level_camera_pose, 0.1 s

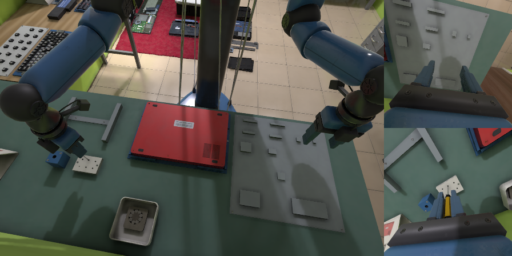R -325 545 248, 0 100 0, 87 0 -50, 18. L 368 497 262, 0 100 0, 99 -1 -16, 63. Base. Camera 633, 1 86 52, 100 -2 0
R419636312500600500587500450018 L592624315500600500599499484063 B500500500

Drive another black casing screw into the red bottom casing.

R419634312500600500587500450000
